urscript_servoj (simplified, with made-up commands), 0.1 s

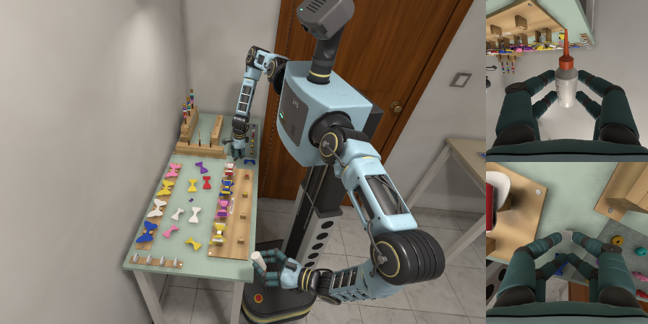R joints 15 86 -86 114 -143 33 -38, 181 -393 43, 1 0 -100, 11 -99 0, 13, tips 18 -14 131, 19 15 131, -19 7 130, -19 -6 130. L joints 17 86 -103 106 -124 -57 75, 255 289 168, 71 -64 -31, 67 74 0, 27, tips 19 21 131, 19 -23 131, -19 -22 131, -19 21 131. Torso joints 888. Base. Camera 459 689 963, -21 -73 -65, -97 22 7
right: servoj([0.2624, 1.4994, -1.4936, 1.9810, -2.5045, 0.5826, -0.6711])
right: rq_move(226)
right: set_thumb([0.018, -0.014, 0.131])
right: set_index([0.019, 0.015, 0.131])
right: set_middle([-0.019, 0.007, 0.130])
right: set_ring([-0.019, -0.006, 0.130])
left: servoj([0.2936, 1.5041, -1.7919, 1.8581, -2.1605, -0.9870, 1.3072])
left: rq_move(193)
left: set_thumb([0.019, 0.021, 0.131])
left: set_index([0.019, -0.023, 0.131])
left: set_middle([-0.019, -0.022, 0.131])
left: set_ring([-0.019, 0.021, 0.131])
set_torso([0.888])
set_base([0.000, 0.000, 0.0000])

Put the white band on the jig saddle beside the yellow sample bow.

right: servoj([0.2820, 1.6670, -1.4626, 2.1622, -2.4348, 0.6157, -0.7081])
right: rq_move(255)
right: set_thumb([0.018, -0.012, 0.130])
right: set_index([0.019, 0.010, 0.129])
right: set_middle([-0.019, 0.004, 0.129])
right: set_ring([-0.019, -0.003, 0.129])
left: rq_move(226)
left: set_thumb([0.019, 0.015, 0.130])
left: set_index([0.019, -0.015, 0.129])
left: set_middle([-0.019, -0.016, 0.129])
left: set_ring([-0.019, 0.015, 0.130])
set_base([0.000, 0.000, -0.0002])
